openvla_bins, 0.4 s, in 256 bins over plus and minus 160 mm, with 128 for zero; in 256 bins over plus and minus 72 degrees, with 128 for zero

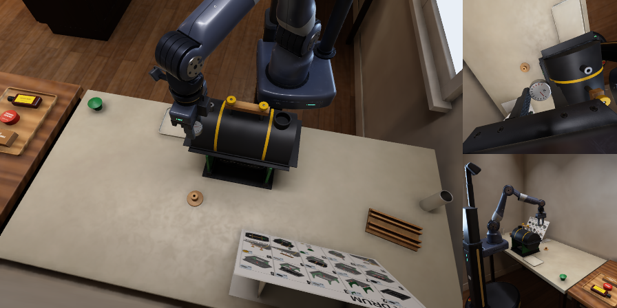R -95 -69 670, -1 48 88, 27 -85 46, 40. Base. Camera 1630, 1 -47 -88

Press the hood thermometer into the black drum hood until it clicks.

150 65 144 128 126 124 70 128 128 128
